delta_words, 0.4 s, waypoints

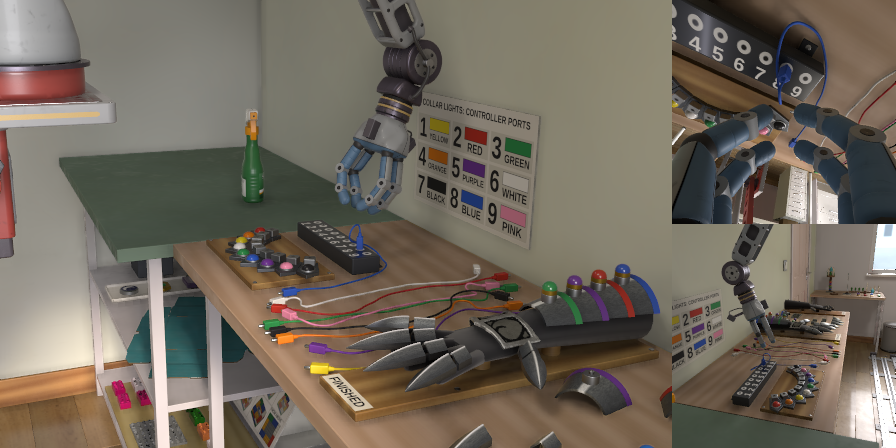R 45 332 1357, -34 92 -20, 77 15 -63, 17, tips 18 -16 147, 18 16 146, -18 16 147, -18 -16 146. Base. Camera 451, 0 26 96, 100 -1 0

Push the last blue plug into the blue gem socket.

R left 23 down 4 near 19 tipaway 7 ccw 26 tipleft 11 open 1t500500500i500500500m500500500r500500500 B500500500
